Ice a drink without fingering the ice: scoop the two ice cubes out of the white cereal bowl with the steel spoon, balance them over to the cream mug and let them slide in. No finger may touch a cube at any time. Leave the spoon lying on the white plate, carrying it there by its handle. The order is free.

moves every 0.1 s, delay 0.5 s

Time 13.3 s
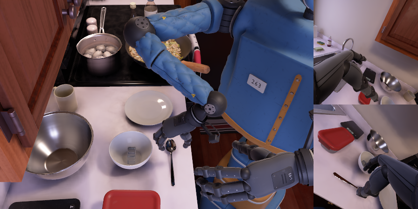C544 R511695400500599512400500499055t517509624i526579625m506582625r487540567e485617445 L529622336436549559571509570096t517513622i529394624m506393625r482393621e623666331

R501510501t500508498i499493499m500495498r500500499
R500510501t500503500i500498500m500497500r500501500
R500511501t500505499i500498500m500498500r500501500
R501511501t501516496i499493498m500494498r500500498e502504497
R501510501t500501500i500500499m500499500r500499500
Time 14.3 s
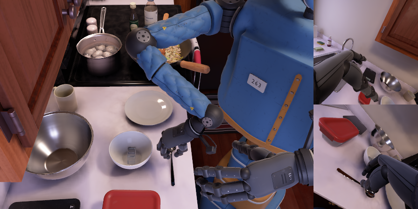C544 R510708400500599512400500499007t518536622i525559623m506560623r487540565e486626442 L529622336436549559571509570096t517513622i529394624m506393625r482393621e623665331

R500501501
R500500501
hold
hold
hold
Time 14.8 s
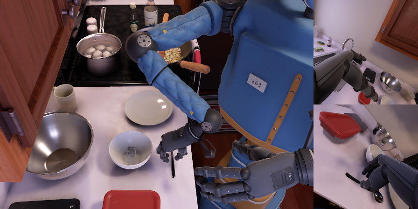C544 R510712400500599512400500499018t517529623i525564625m506564625r487540566e486628442 L529622336436549559571509570096t517513622i529394624m506393625r482393621e623665331

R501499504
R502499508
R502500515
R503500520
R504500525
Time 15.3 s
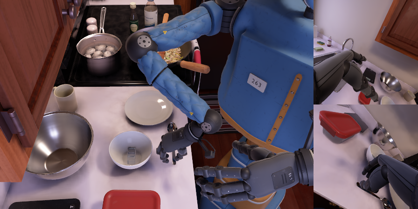C544 R510713400500599512400500499018t517529623i525564625m506564625r487540566e486629442 L529622336436549559571509570096t517513622i529394624m506393625r482393621e623665331

R504501527e494500512
R503503526e494499511
R503504523
R503505518
R501505513
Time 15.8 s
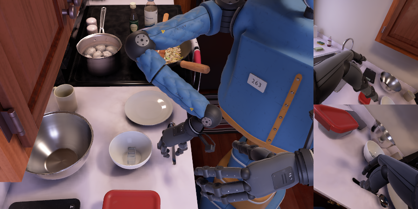C544 R511713407500599512400500499018t517529623i525564625m506564625r487540566e485629445 L529622336436549559571509570096t517513622i529394624m506393625r482393621e623665331

R501504509
R501503505
hold
hold
hold
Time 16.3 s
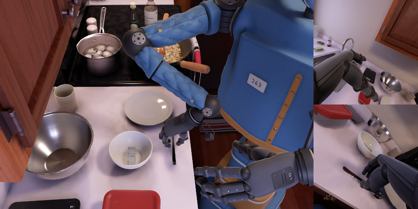C544 R512715419500599512400500499018t517529623i525564625m506564625r487540566e482631451 L529622336436549559571509570096t517513622i529394624m506393625r482393621e623665331

R501500501
R501502501500499500500
R500504501
R500505501
R501505501
